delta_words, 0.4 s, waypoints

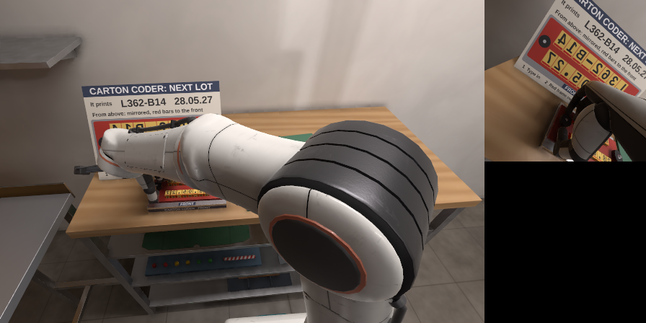R -253 558 472, 0 100 -1, -7 1 100, 20, tips 24 38 155, 24 95 157, 9 62 105, -14 57 93, -30 56 84. Base. Camera 593, 0 68 73, 100 0 0

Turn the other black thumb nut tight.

R right 3 up 3 away 14 tipnear 2 close 1t500500500i500500500m500500500r500500500l501500501 B500500500
